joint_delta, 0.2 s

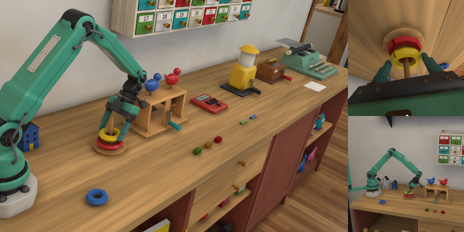R joints -48 39 94 76 0, 271 299 945, -32 -35 -88, 74 -67 0, 81. Camera 300 -848 1636, 14 88 -46, 98 -7 16

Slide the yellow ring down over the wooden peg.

R499510501490501519
